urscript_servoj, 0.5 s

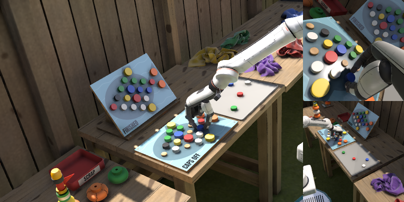R joints -43 11 112 -29 26 26, 513 406 855, 1 0 -100, 87 49 0, 16, tips 21 40 176, 22 92 177, 10 64 89, -15 61 79, -31 60 72. Torso joints 374. Base. Camera -575 1289 1764, 75 -46 -47, -58 -80 -16
servoj([-0.7507, 0.1883, 1.9523, -0.5129, 0.4544, 0.4475])
rq_move(225)
set_thumb([0.021, 0.040, 0.176])
set_index([0.022, 0.092, 0.177])
set_middle([0.010, 0.064, 0.089])
set_ring([-0.015, 0.061, 0.079])
set_little([-0.031, 0.060, 0.072])
set_torso([0.374])
set_base([0.000, 0.000, 0.0000])

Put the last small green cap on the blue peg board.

servoj([-0.6817, 0.0641, 2.0306, -0.5552, 0.5212, 0.4850])
rq_move(218)
set_thumb([0.022, 0.037, 0.176])
set_index([0.021, 0.095, 0.178])
set_middle([0.009, 0.062, 0.103])
set_ring([-0.015, 0.058, 0.087])
set_little([-0.031, 0.056, 0.082])
